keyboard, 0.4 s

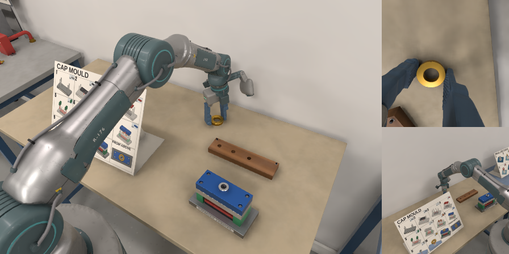R 83 743 835, 10 99 4, 92 -10 37, 53. Base. Camera 758, -4 69 72, 100 6 0

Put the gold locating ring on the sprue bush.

> r20 s10 q1 x10
